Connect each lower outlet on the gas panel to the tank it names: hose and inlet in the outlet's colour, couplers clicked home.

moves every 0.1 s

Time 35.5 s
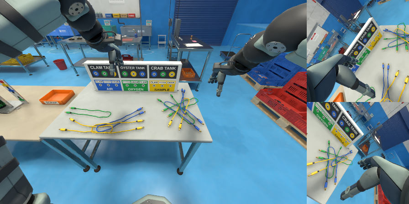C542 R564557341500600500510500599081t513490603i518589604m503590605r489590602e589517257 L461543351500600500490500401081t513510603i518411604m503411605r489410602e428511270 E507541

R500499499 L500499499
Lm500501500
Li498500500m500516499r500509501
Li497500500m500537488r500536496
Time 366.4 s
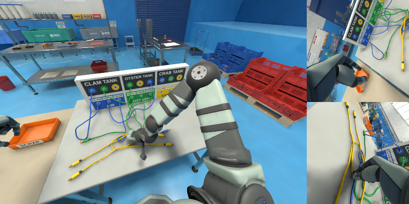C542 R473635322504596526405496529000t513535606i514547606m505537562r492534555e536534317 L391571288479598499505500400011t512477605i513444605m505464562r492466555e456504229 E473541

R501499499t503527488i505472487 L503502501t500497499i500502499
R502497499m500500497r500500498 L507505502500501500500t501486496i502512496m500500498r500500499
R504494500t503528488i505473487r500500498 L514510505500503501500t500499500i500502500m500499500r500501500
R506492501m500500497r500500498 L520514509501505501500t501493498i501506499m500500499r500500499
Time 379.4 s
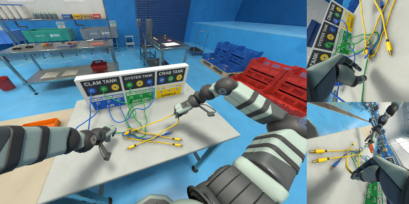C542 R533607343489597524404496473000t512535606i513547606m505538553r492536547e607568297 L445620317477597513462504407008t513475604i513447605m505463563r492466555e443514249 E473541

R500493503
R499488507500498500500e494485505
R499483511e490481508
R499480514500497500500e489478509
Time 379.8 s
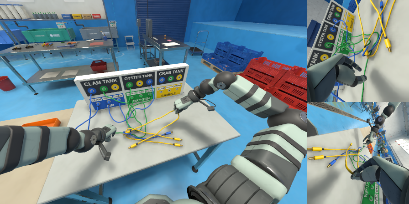C542 R533602347489597523404496471000t512535606i513547606m505538553r492536547e605562298 L445620317477597513462504407008t513475604i513447605m505463563r492466555e443514249 E473541

R499477515501497500500e487477509
R499476516501497500500e484478511
R500476516500497500500
R500477516500497500500
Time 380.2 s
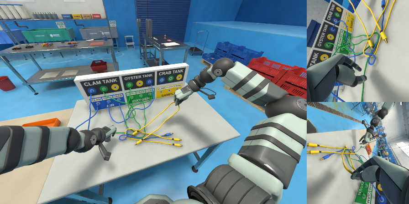C542 R533592354488597523406496466000t512535606i513547606m505538553r492536547e599553302 L445620317477597513462504407008t513475604i513447605m505463563r492466555e443514249 E473541

R499477516500497500500
R499478514500497500500
R499481512501497499500
R500486508
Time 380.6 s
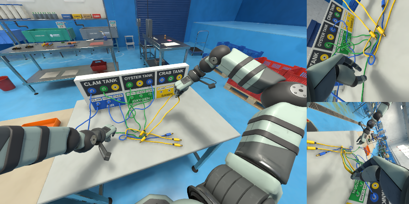C542 R532583361487597523408497462000t512535606i513547606m505538553r492536547e591543305 L445620317477597513462504407008t513475604i513447605m505463563r492466555e443514249 E473541

R500491505500499500500
hold
hold
hold
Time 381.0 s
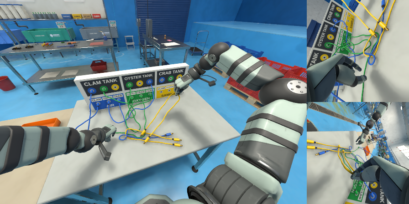C542 R533582362487597522408496461000t512535606i513547606m505538553r492536547e588540306 L445620317477597513462504407008t513475604i513447605m505463563r492466555e443514248 E473541

hold
R499498498 L499499498
R498496499500501500500 L499497498
R497492499500502500500 L499494498
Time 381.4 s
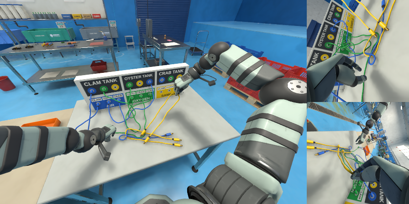C542 R532581362487597522408496462000t512535606i513547606m505538553r492536547e588540306 L445619316477597513462504407008t513475604i513447605m505463563r492466555e443514248 E473541

R495487498500503500500 L495489497500499500500
R494481498501505500500 L490484494500498500500t500502500i500498500
R492475498501507500500 L483478490500496500500
R490470498500508500500 L476474487499495499500i500498500
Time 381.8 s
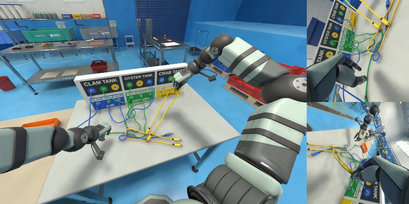C542 R530573362489596524405496470000t512535606i513547606m505538553r492536547e587538304 L440611314477597512466503406010t513477604i513445605m505463563r492466555e442510242 E473541

R491467501500509500500 L468470484499493499500
R493466504500511500500 L463469482499492499500
R497466507500512500500 L460467480499491499500
R501468509501512500500 L461468480499491499500
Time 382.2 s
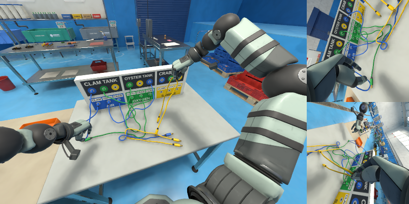C542 R528559365493597525401496485000t512535606i513547606m505538553r492536547e582530303 L424598306477597508478502403011t512477604i513445605m505463563r492466555e438505227 E473541

R504475509501511500500 L468473483499493499500e484496470
R505481509500510500500 L474478487499494500500e459505467
R505485509500509500500 L476481489499495500500e443515466
R505486511500510499500 L471478487500494499500e441523466
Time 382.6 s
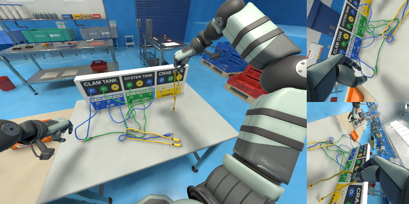C542 R530551369496597526400496500000t512535606i513547606m505538553r492536547e576525302 L412589301478597504487501401011t512477604i513445605m505463563r492466555e423507212 E473541

R508485515501512499500 L465472483500492499500
R511488518501514500500 L462469481499491500500
R514493521500516500500 L462469480499492500500
R516497523500516500500 L468473483499493500500
